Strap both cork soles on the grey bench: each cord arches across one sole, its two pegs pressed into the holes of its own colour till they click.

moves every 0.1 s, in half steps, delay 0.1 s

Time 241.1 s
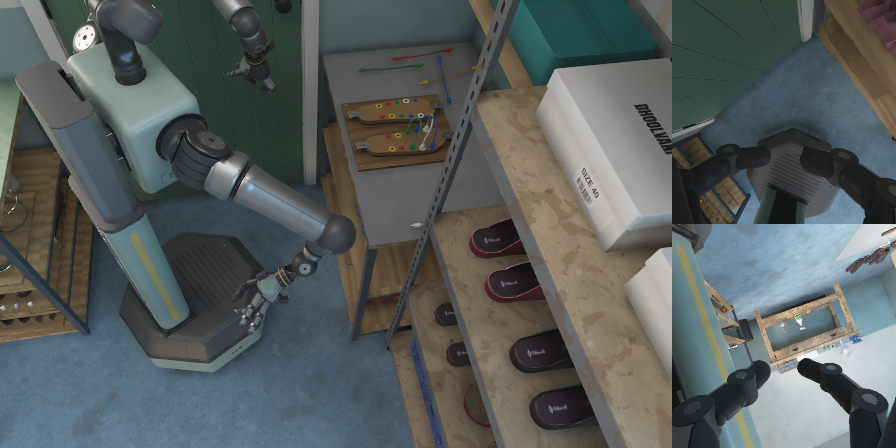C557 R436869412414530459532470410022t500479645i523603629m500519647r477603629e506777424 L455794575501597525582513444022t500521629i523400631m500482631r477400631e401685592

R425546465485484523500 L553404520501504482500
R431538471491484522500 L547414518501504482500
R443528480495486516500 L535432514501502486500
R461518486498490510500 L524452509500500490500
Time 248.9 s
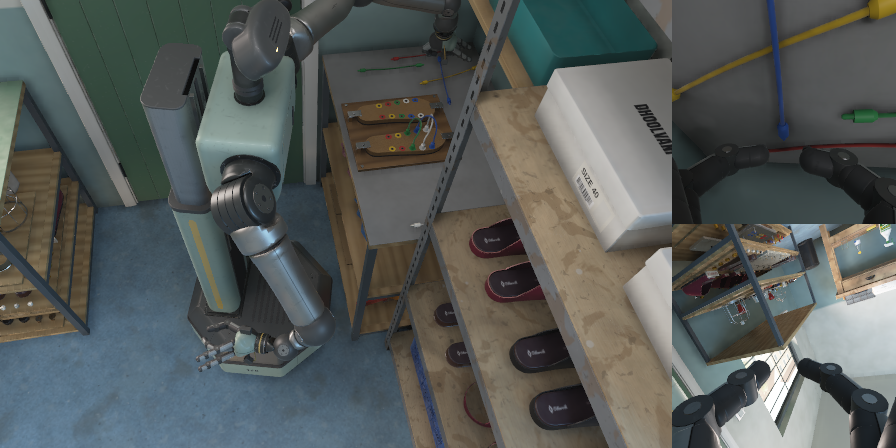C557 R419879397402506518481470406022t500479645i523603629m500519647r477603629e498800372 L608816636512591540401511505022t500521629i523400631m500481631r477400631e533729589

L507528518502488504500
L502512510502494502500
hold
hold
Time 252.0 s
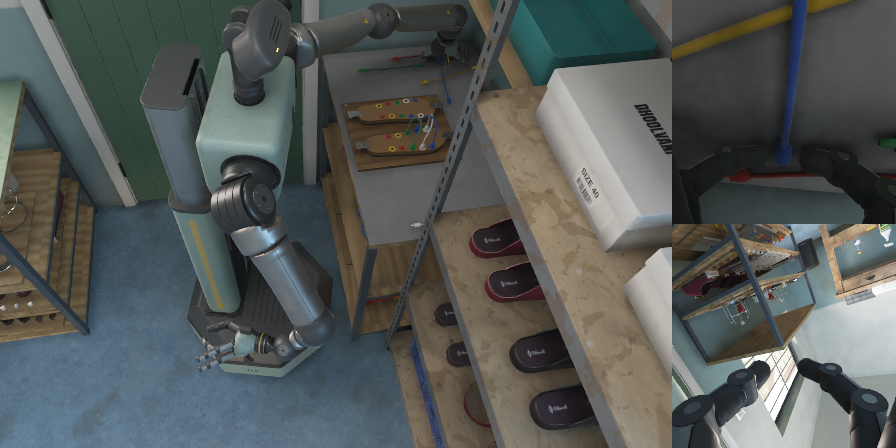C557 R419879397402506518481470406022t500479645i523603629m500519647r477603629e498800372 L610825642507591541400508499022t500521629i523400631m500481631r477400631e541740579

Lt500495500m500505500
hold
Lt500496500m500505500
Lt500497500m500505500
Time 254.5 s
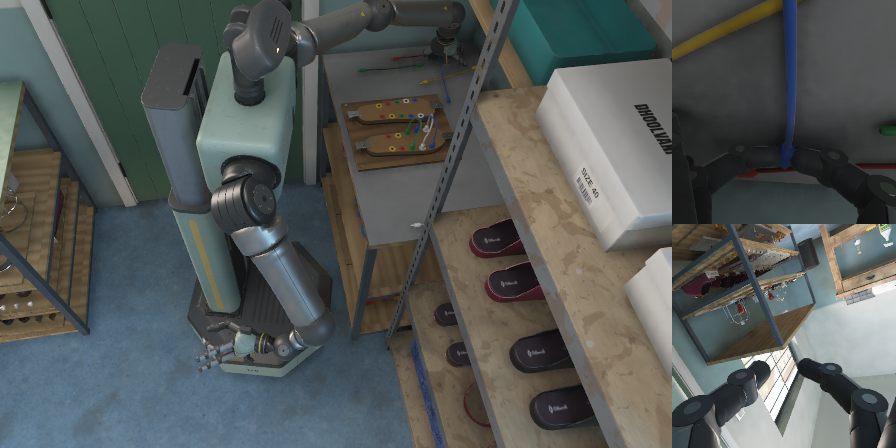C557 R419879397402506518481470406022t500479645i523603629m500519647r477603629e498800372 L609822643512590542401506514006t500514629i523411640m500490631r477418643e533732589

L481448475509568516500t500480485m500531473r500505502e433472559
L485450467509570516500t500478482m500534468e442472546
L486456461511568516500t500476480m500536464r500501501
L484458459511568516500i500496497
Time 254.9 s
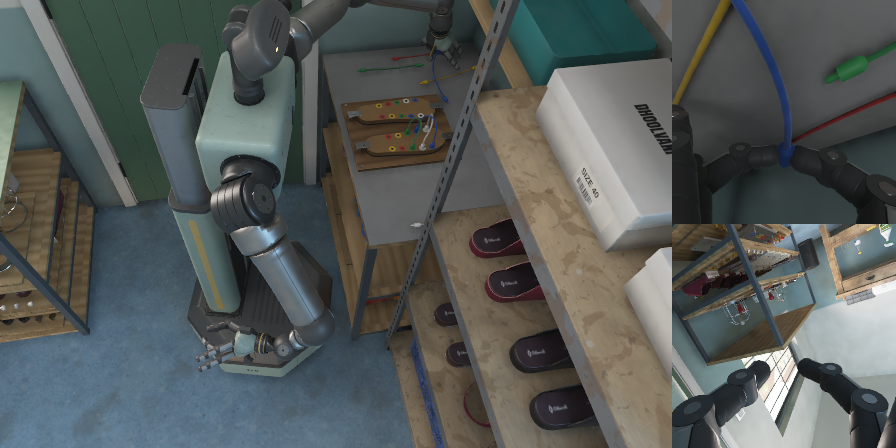C557 R419879397402506518481470406022t500479645i523603629m500519647r477603629e498800372 L606813637522589540421492560006t500514629i523416643m500490631r477423645e519725600

L484458457511568516500
L486460455511570516500
L486460453513570517500
L484460451515568515500
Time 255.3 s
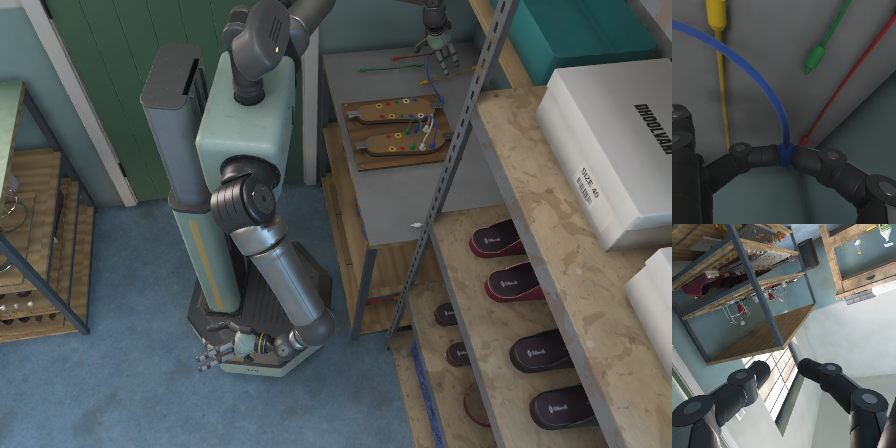C557 R419879397402506518481470406022t500479645i523603629m500519647r477603629e498800372 L603804627530589534463478590006t500514629i523417643m500490632r477422645e509723606

L486460451515568513500
L486460451516568511500
L486458451518568509500e467496513
L486458453520566509500
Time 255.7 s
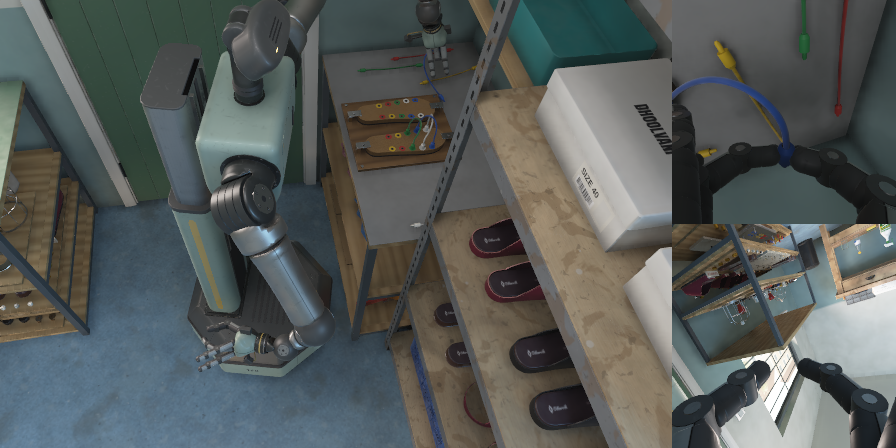C557 R419879397402506518481470406022t500479645i523603629m500519647r477603629e498800372 L601796617538588528513465593006t500514629i523417643m500490632r477422645e501723610

L486456451520568509500
L486458451522568507500
L486456451524568505500
L486456453524566503500
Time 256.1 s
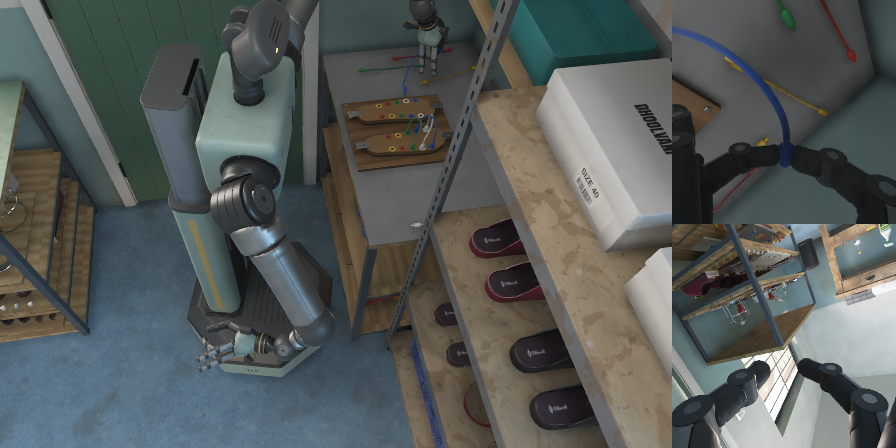C557 R419879397402506518481470406022t500479645i523603629m500519647r477603629e498800372 L598787606545587521558454567006t500514629i523417643m500490632r477422645e495724612

L488456455524564503500
L488458457524562503500
L487466465520552501500
L489470474516544501500
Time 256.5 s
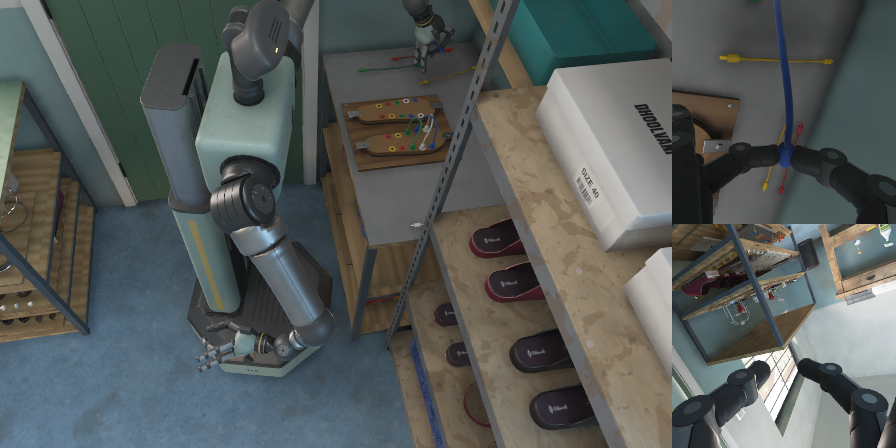C557 R419879397402506518481470406022t500479645i523603629m500519647r477603629e498800372 L596778597551585513581447525006t500514629i523417643m500490632r477422645e491726613

L491480484512532503500t500477481m500535466r500501500
L492486492508522502500t500480484i500497498m500532471r500502501
L494492496t500482487i500499499m500528477r500505502
Lt500486490m500524482r500505502
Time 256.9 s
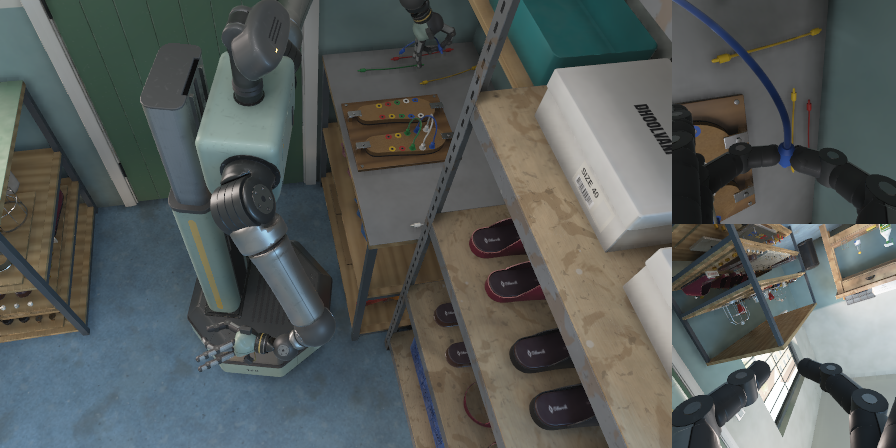C557 R419879397402506518481470406022t500479645i523603629m500519647r477603629e498800372 L595775594552585509585447502006t500514629i523417644m500490632r477423646e490726613

Lt500488492i500496498m500521485r500502501
Li500494496r500499499
L498498498
Li500494496r500497498
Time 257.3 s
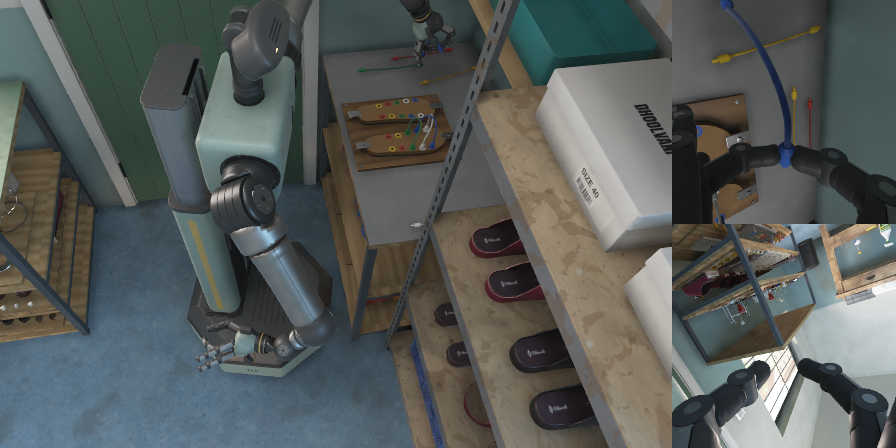C557 R419879397402506518481470406022t500479645i523603629m500519647r477603629e498800372 L594775594552585508585447503006t500514629i523417644m500490632r477426647e490726613

B498494505
B493482514
B488468524
B484456532
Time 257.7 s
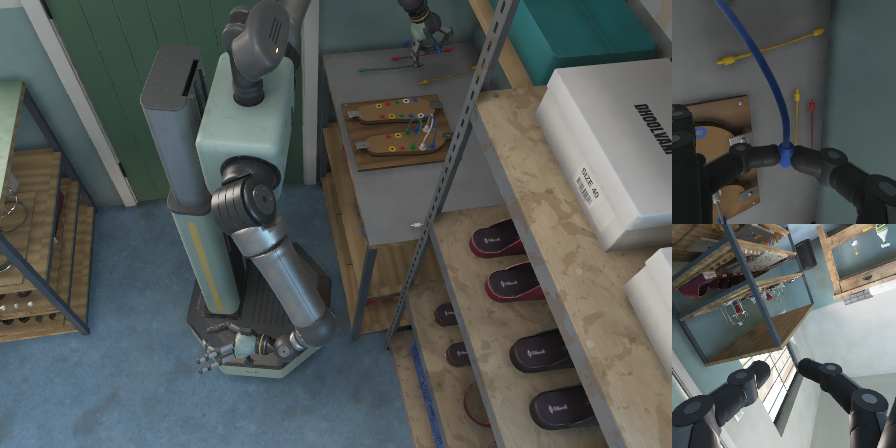C557 R420879392401506515484470406022t500479645i523603629m500519647r477603629e499800367 L589776594552585510585448505006t500514629i523417644m500490632r477424645e482726608

B482448539
B481444542
L502502502 B480443543
B482447541
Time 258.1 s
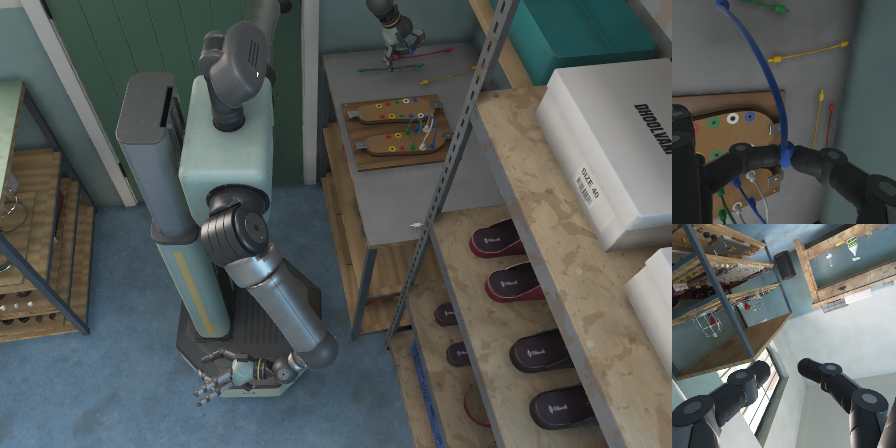C557 R419880366400506503495470405022t500479645i523603629m500519647r477603629e501800351 L564775586551585516584447515006t500514629i523417644m500490632r477424645e455726588

B484455535
B487463528
B491476518
B497490508
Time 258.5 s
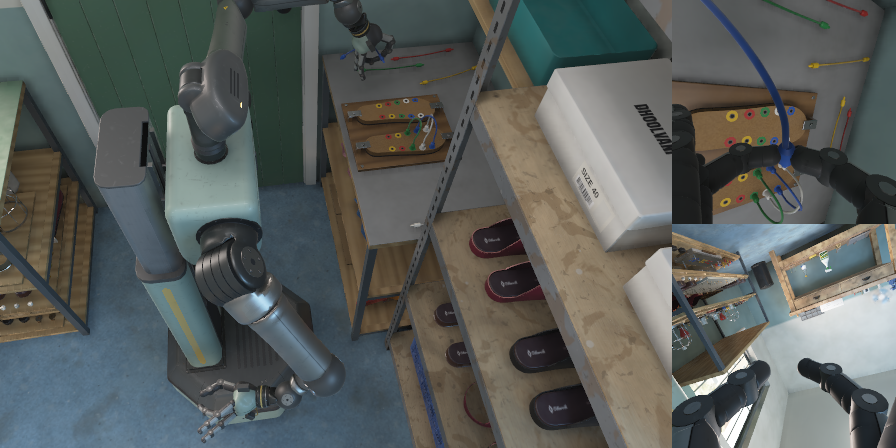C557 R422880345400507494504471405022t500479645i523603629m500519647r477603629e504800340 L544774579549585521582447523006t500514629i523417643m500490632r477424645e438726572

hold
hold
hold
hold
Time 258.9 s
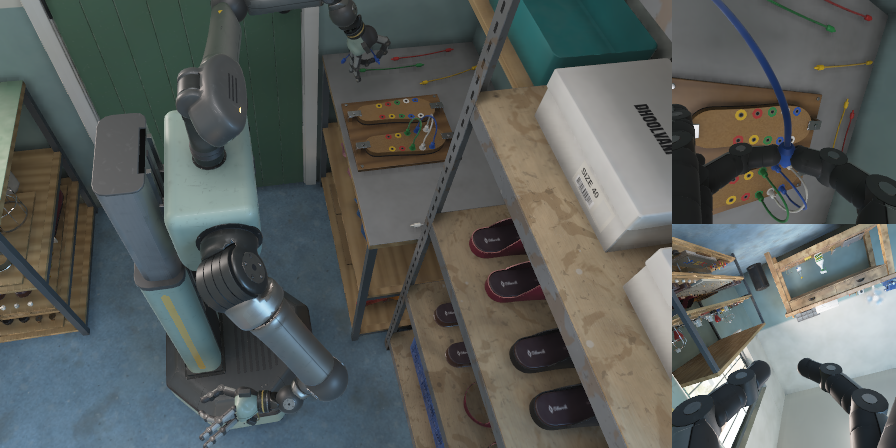C557 R423879345400506493505470405022t500479645i523603629m500519647r477603629e505800341 L544776580548585521582447524006t500514629i523417643m500490632r477424645e438726572

hold
hold
hold
hold
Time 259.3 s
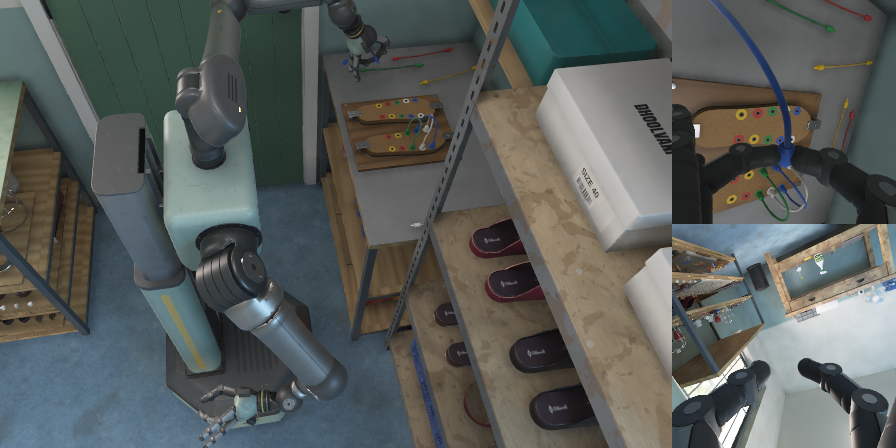C557 R422880344400506493505470405022t500479645i523603629m500519647r477603629e505800340 L543775579549585521581447524006t500514629i523417643m500490632r477424645e437726572

hold
hold
hold
L500498500504514496500
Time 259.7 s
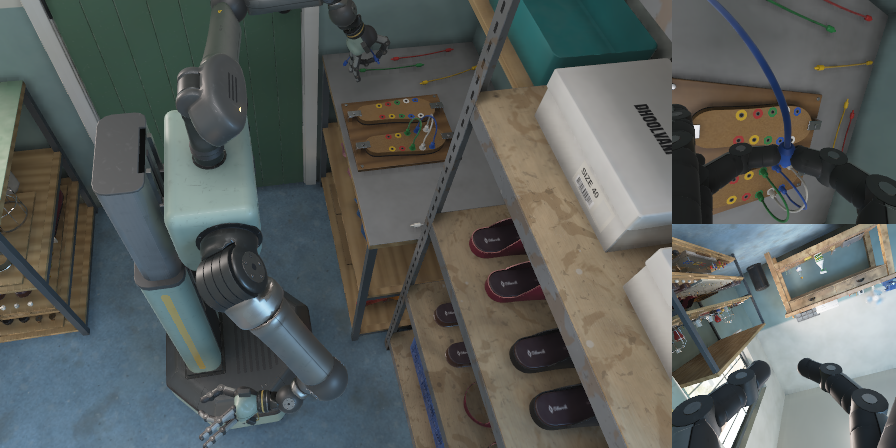C557 R422879345400506493505470405022t500479645i523603629m500519647r477603629e505800340 L543775579549585521582447524006t500514629i523417643m500490632r477424645e437726572

L504498502510530492500
L514500511517546487500
L529500519521556483500
L551504530525556479500t500486491m500522483r500499500
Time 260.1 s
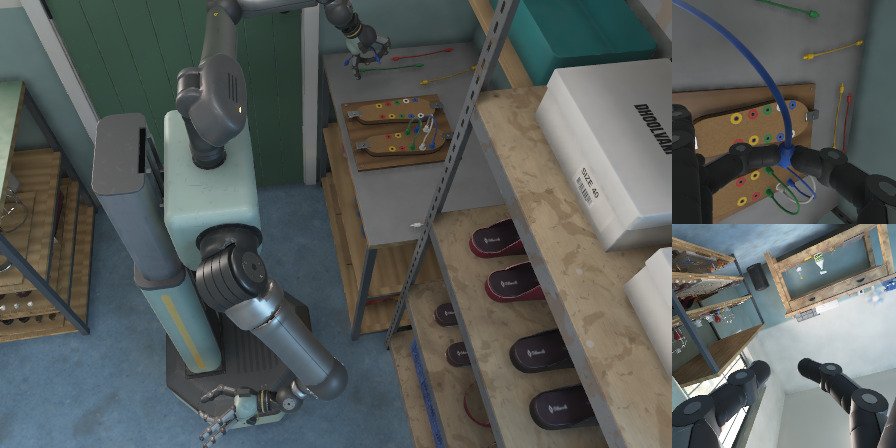C557 R422879345400506493505470405022t500479645i523603629m500519647r477603629e505800340 L545775580557581516581442503006t500514629i523417643m500490632r477424645e433730572

L572508539529556477500
L586512546529550477500t500484488i500495497m500526479
L592514548529542477500t500482486m500528475
L592518548533536479500t500479484m500531471
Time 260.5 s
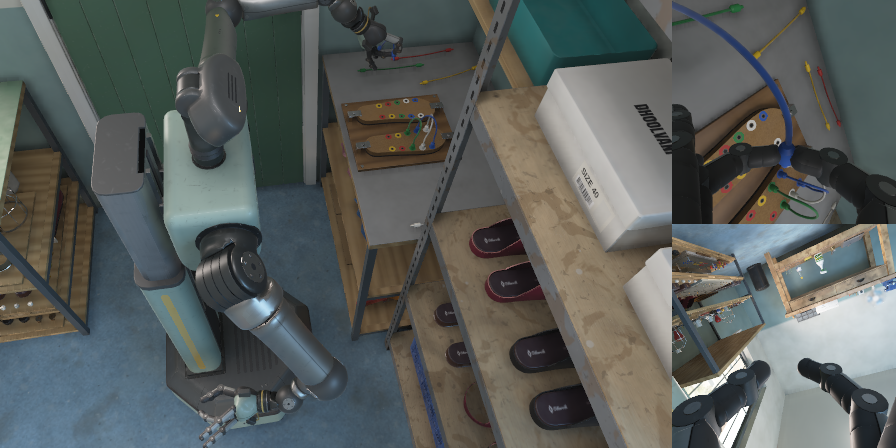C557 R422879345400506493505470405022t500479645i523603629m500519647r477603629e505800340 L563778590574568503562435457006t500514629i523415643m500490632r477422645e438729572

L592526542539530482500t500477482m500533467
L576548513547520486500t500476480m500535463
L557572482552510490500
L534584457552504492500
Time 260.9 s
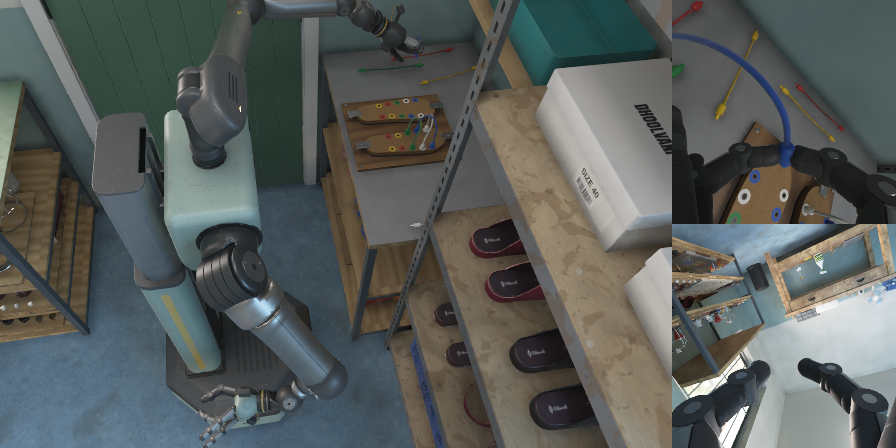C557 R422879345400506493505470405022t500479645i523603629m500519647r477603629e505800340 L581786596581558507544447427006t500514629i523412641m500490632r477422645e451728571

L518586445550500494500
L506576450544498494500
L502560462538498496500
L499546478528500497500
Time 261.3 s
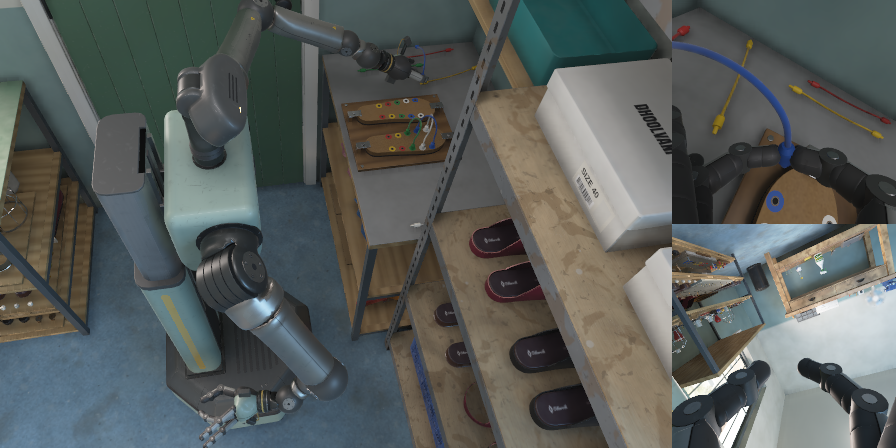C557 R422879345400506493505470405022t500479645i523603629m500519647r477603629e505800340 L585802588583550523541471414006t500514629i523412641m500490632r477422645e455731571

L501530488516500499500t500477481m500535465
L500516494t500480484i500501501m500532471r500504501
Lt500483487i500503502m500528476r500507503
Lt500486490m500524482
